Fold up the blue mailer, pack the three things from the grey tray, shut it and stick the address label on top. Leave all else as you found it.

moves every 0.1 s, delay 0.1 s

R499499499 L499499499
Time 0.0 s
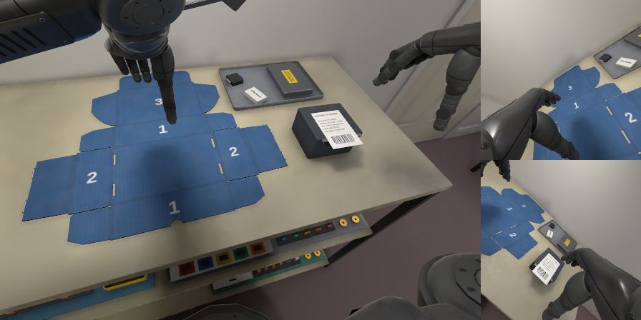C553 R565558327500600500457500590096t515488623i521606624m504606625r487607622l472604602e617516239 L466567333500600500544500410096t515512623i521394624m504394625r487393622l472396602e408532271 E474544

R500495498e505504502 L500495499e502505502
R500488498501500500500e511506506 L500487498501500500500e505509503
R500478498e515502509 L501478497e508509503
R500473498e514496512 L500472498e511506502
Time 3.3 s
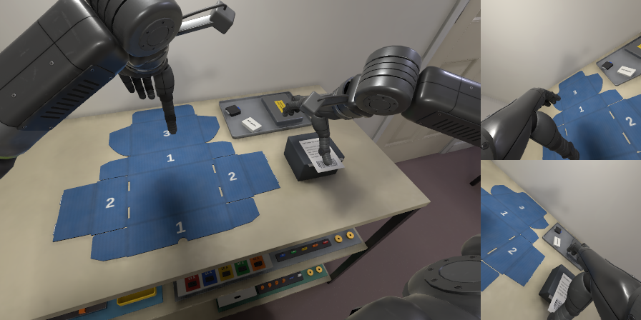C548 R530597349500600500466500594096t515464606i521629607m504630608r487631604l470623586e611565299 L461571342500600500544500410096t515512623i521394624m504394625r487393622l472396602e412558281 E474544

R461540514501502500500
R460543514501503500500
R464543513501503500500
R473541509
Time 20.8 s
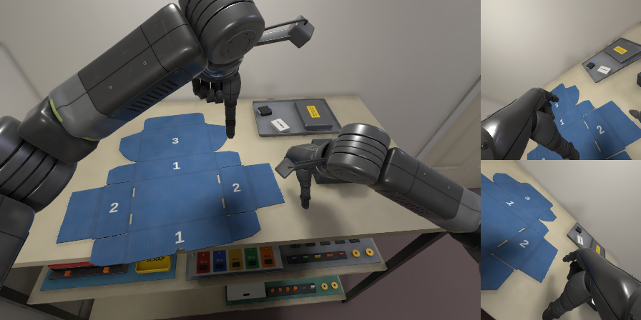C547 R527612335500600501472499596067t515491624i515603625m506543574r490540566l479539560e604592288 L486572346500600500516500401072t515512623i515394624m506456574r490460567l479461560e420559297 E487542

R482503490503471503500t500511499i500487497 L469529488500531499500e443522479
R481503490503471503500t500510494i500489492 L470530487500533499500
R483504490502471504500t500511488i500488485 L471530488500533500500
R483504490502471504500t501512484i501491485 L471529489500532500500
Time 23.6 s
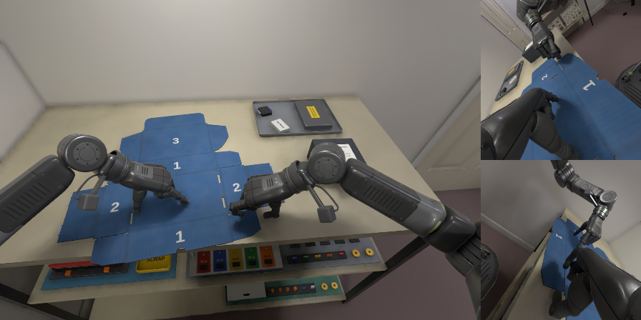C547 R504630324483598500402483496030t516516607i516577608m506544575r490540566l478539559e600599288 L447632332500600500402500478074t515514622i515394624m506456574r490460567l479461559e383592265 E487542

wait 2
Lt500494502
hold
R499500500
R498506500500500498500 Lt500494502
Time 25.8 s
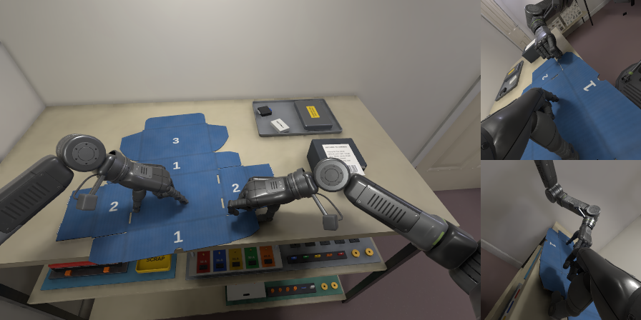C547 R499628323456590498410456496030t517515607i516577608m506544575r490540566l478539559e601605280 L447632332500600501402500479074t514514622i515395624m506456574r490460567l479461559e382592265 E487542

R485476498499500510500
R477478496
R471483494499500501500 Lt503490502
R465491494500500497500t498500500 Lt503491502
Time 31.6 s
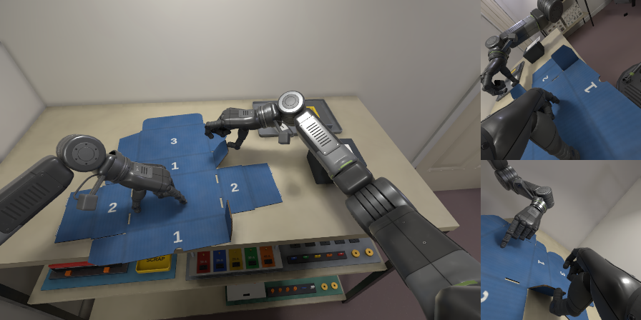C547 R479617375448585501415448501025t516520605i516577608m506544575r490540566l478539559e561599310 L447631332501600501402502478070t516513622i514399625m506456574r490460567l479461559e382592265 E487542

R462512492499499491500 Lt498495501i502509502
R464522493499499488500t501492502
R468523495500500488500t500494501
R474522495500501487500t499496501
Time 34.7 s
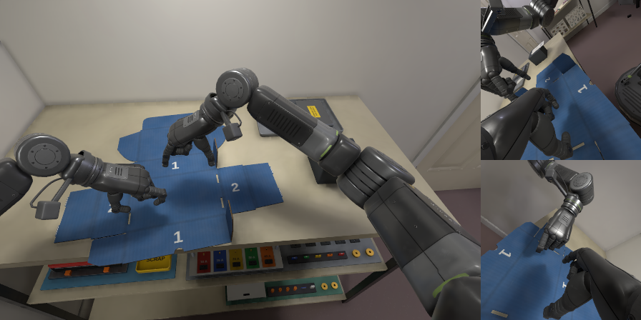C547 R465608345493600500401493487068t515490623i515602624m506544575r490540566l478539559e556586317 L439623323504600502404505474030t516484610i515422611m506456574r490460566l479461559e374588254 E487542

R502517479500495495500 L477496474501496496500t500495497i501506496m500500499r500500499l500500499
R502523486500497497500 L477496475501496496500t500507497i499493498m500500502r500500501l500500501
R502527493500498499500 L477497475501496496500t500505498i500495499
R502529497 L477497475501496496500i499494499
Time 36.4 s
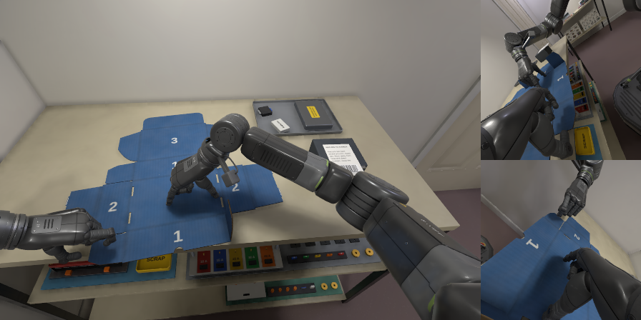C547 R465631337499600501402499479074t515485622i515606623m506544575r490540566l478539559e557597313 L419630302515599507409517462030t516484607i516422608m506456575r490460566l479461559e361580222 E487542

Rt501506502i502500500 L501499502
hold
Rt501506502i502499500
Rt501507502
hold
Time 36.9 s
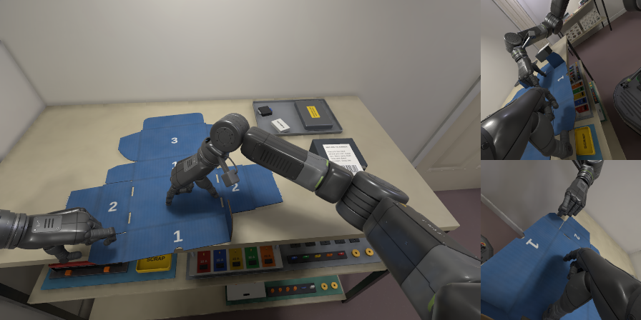C547 R465631337499600501402499479074t515486622i515607623m506544575r490540566l478539559e557597313 L419630302515599507409517462030t516484607i516422608m506456575r490460566l479461559e361580222 E487542

Ri501498501
Rt500508502i501495502
Ri501493502
Ri502491503 L500502502
Rt500509502i502489503 L500509503499500501500
Ri502488504 L501514504498501502500
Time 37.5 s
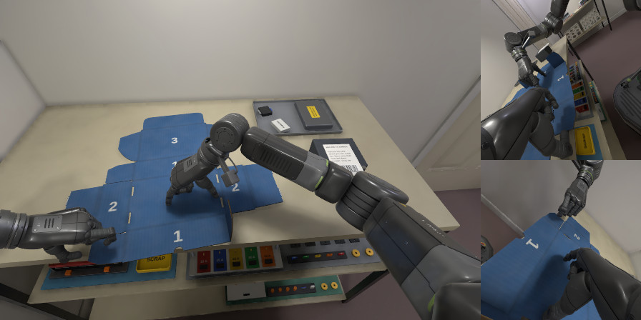C547 R465631337499600501402499479075t515485622i515606623m506544575r490540566l478539559e557597313 L419631303515599507409517462030t516484607i516422608m506456575r490460566l479461559e361580222 E487542

Ri502486504 L502512503498501503500e502504507
Rt500508502i502485504 L504507503499500503500e500500504
Rt500506501 L506503502
L509502502
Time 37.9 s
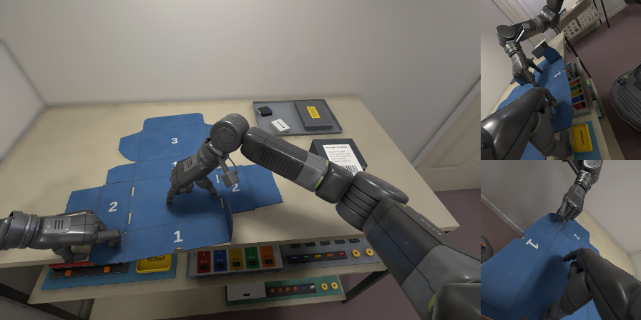C547 R465631337499600501402499479074t515486622i515605623m506544575r490540566l478539559e557597313 L419635304511599505408512462030t516484607i516422608m506456575r490460566l479461559e362582225 E487542

L510502502
L508502503501500498500
L507500502502500494500
L506499501504500489500t500497499
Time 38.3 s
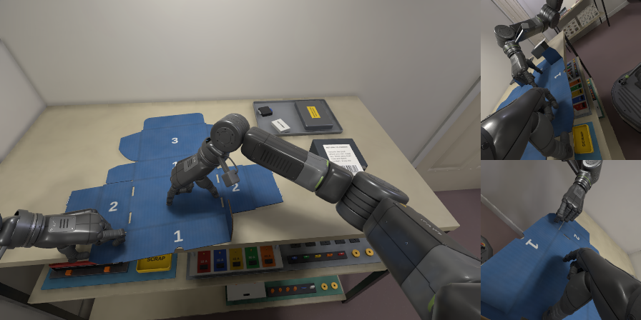C547 R465631337499600501402499479074t515485622i515605624m506544575r490540566l478539559e558597313 L422634304513599506409515462032t516487608i516422608m506456575r490460566l479461559e363582225 E487542

L504497501505501486500
Rt499507501 L503494501505501485500
L503492501505500485500t501495498
L504488501506499485500
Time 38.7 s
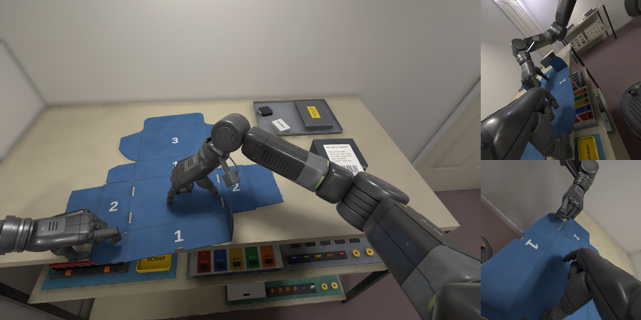C547 R466631337499600501402499479074t515485622i515604624m506544575r490540566l478539559e558597313 L422632304529595511412531464032t516487608i516422608m506456575r490460566l479461559e363583222 E487542

Rt500507502 L503484502507499485500t500495498
Rt500506502 L506481502506500486500t500495498
L511477503504500488500
L517476504503500491500
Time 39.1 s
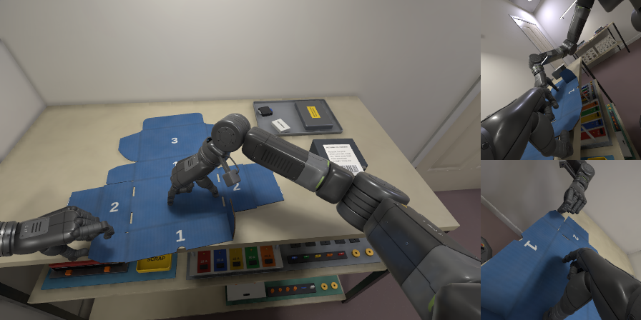C547 R466631337498600501402498479072t514485621i516601625m506544575r490540566l478539559e558597313 L423624304547586519420551467029t517483606i516422608m506456575r490460566l479461559e363583217 E487542

Rt501507502 L524478506t499498499
L530485508500501500500
L535493509498501504500t499501500
Rt502506501 L537502510497500506500t499503501e503506523
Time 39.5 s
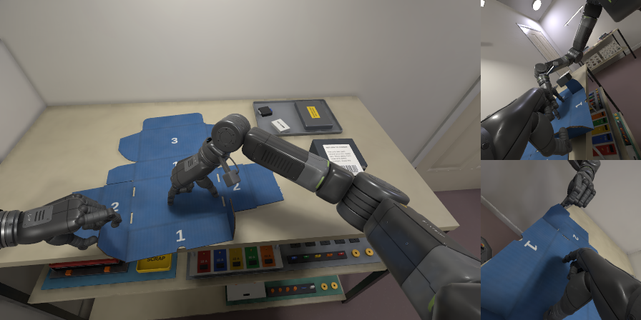C547 R465631337498600501402498479071t513486622i515602625m506544575r490540566l478539559e558597313 L433616306547586520420551468023t516478604i516422608m506456575r490460566l479461559e363584221 E487542

L537513510496500508500t499506502
Rt503505501i501489503 L536518510495500510500t500507502
L530519508495500512500t500504501
L525522507495500513500t501503501
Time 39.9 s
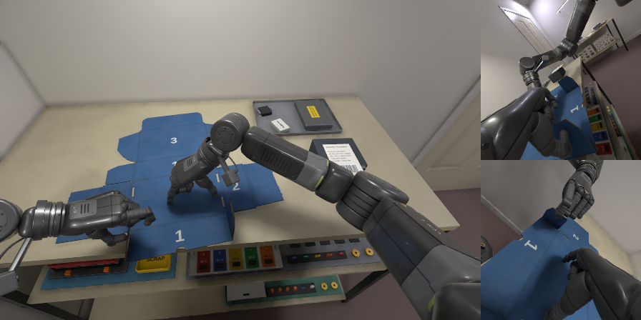C547 R465631337498600501402499479071t514487622i516603625m506544575r490540566l478539559e557597313 L446622309535593514414537465030t515484607i516422608m506456575r490460566l479461559e365587232 E487542

L518523505496500512500
L513521504496500511500t501501500
Rt503505501 L508515502497500507500
L504503501498500504500
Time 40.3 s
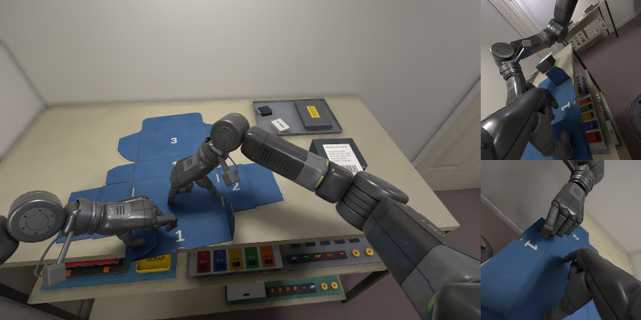C547 R465631337498600501402499478071t514487622i516602625m506544575r490540566l478539559e557597313 L451631310521597508410522464032t516486607i516422608m506456575r490460566l479461559e369590241 E487542

L498476500t500499500
L491453500
Ri500489502 L479446501t500499499
L467457502500502501500
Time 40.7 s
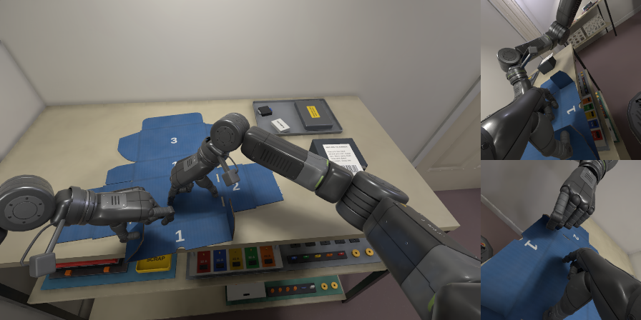C547 R465631337498600501402499478071t515487622i516602625m506544575r490540566l478539559e557597313 L447617310520598508409521463030t516485607i516422608m506456575r490460566l479461559e366584241 E487542

L453475504499503501500t500499500
L443490507499504501500e491484483
L439500509499504502500e493488486
L439504512499505502500e496493493
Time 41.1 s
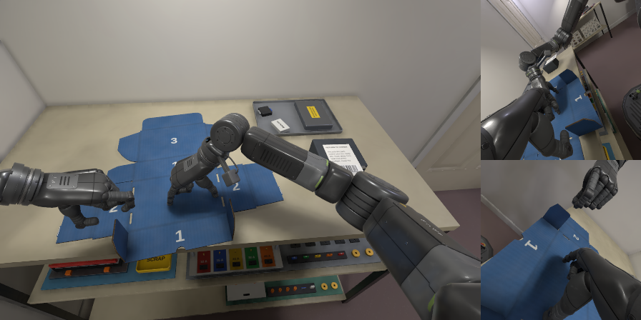C547 R465631337498600501402499478072t514486622i515602624m506544575r490540566l478539559e557597313 L426610312518598507407519468030t516484607i516422608m506456575r490460566l479461559e362578235 E487542

L443513517499505501500
Rt504506502 L447519523500505501500
L450525527500506501500
L454529527500506501500
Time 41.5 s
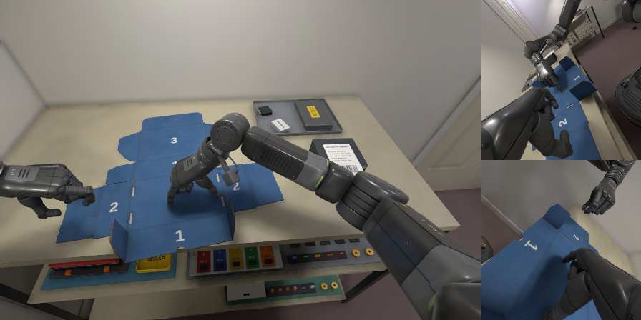C547 R465631337498600501402498478072t514486622i515602625m506544575r490540566l478539559e557597313 L404617320518598505405519474030t516484607i516422608m506456575r490460566l479461559e364580239 E487542

Rt504506502 L464537523500505501500
L475539516500503501500
L488527508
hold
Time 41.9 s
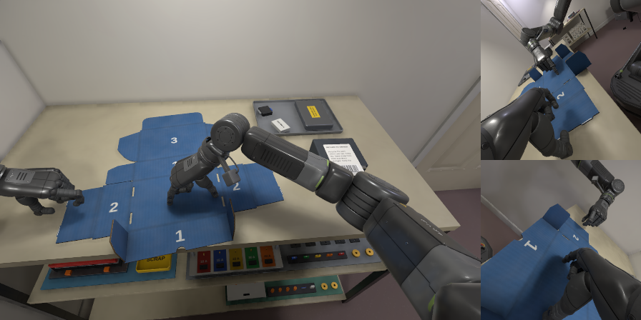C547 R465631337498600501402498478072t515486622i516602625m506544575r490540566l478539559e558597312 L392630326518598504404519479030t516484607i516422608m506456575r490460566l479461559e369585248 E487542

L501500501500500501500
hold
hold
hold
hold
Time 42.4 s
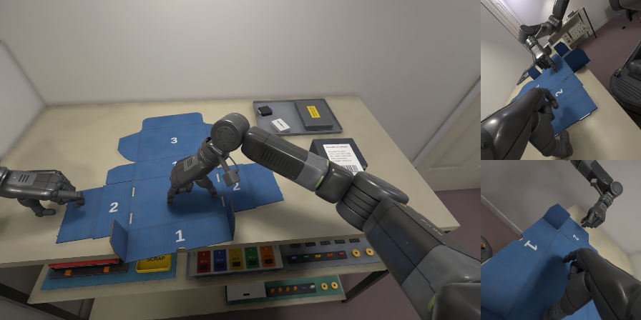C547 R465631337498600501402498478071t515486622i515602625m506544575r490540566l478539559e557597312 L392630326518598504404518479030t516484607i516422608m506456575r490460566l479461559e369585248 E487542

hold
L503506499499499503500
L505512498499499505500
L506513499499499505500
L505508501499499503500
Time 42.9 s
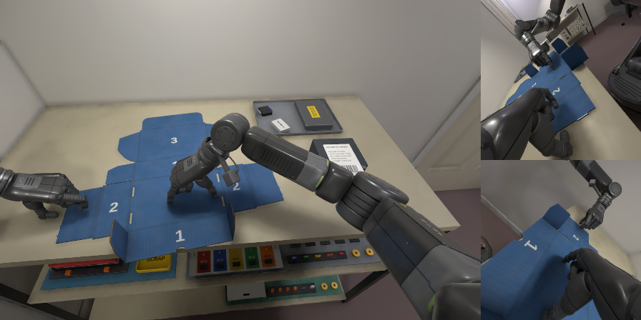C547 R465631337498600501402498478071t515486622i515602625m506544575r490540566l478539559e557597312 L393634326513599503403513478030t516484607i516422608m506456575r490460566l479461559e369585247 E487542

L507504502
L509503502
Rt504505501 L509502502e500499501
L509502502
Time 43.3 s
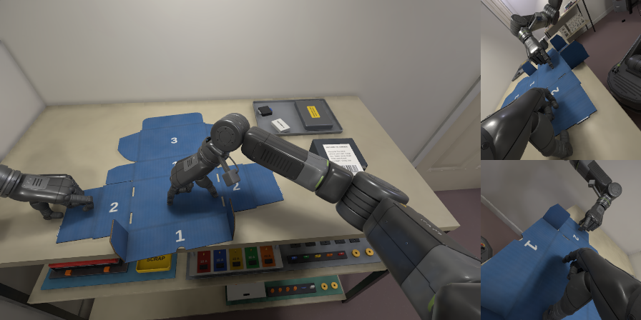C547 R465631337498600501402498478071t515486622i515602625m506544575r490540566l478539559e557597313 L395634327511599503403512477030t516484607i516422608m506456575r490460566l479461559e369585248 E487542

L506501502501500495500
L505499501502501490500
L503496501503501486500t500499499
L502494500503501485500t500498499
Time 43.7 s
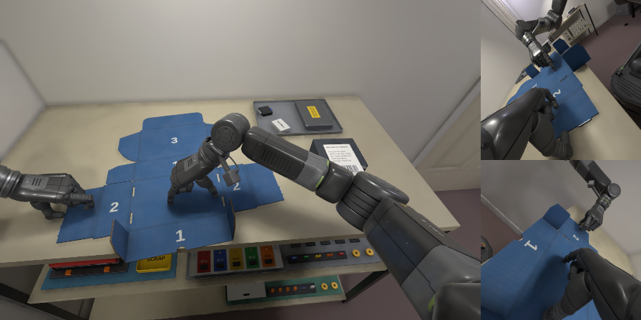C547 R465631337498600501402498478071t515487622i515602625m506544575r490540566l478539559e558597313 L396633327521598505405521478032t516486608i516422608m506456575r490460566l479461559e370586247 E487542

L502490500503500484500
Rt503505501 L502484501503500484500
L504477501504500484500t500497499
L507471502504501485500t500497498
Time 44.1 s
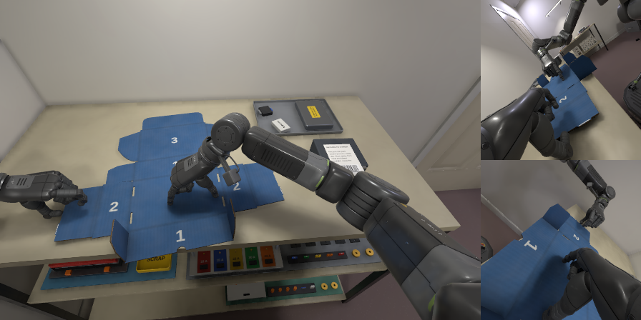C547 R466631337498600501402498478071t515486622i516602625m506544575r490540566l478539559e558597312 L396627327540591510412542479032t516486608i516422608m506456575r490460566l479461559e370588247 E487542

L512465502503501487500t500496498
L517461504502500490500e497494499
L524458506501500494500e496491500
L530458507500500496500e497492502
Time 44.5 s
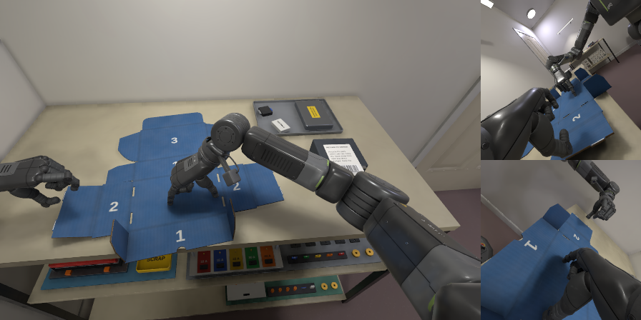C547 R465631337498600501402498478071t515487622i515602625m506544575r490540566l478539559e558597313 L402613328552584512418554481027t516482606i516422608m506456575r490460566l479461559e369586246 E487542

L535462508t500502501e500494505
L539469510e502496508
L542479511500500501500e504498511
L544486511500500504500t500501500e505498513
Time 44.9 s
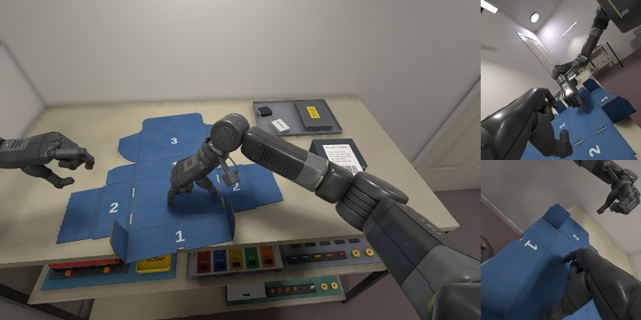C547 R465631337498600501402499478071t515487622i515602624m506544575r490540566l478539559e557597313 L418600332553584512418555481029t516483607i516422608m506456575r490460566l479461559e370585250 E487542

L544492510499500506500e507497516
L545496511498500508500e509496520
L545503511497500511500e511495523
L540505512498500512500e511493524
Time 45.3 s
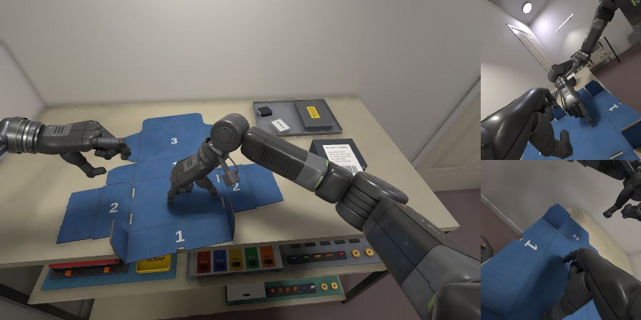C547 R465631337498600501402499478071t515487622i515602624m506544575r490540566l478539559e557597313 L435599336543590509413544480030t516484607i516422608m506456575r490460566l479461559e373583258 E487542

L505499515500498508500
L466492520503495502500
L447489531507490502500
L450495538509487506500
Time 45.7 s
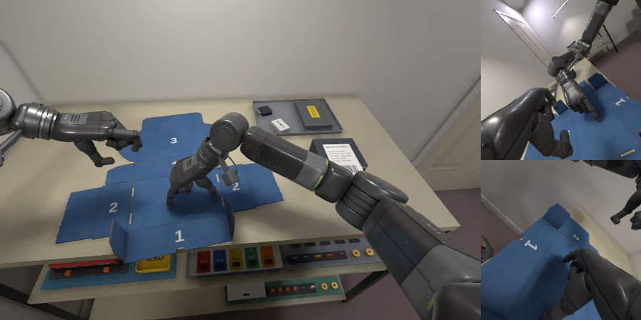C547 R465631337498600501402499478071t515487622i515602624m506544575r490540566l478539559e557597313 L428597344536592515411538475030t516484607i516422608m506456575r490460566l479461559e374580261 E487542

L457512538507486511500
L461531532502487513500
L469548522495491511500e508501511
L476558515489496508500
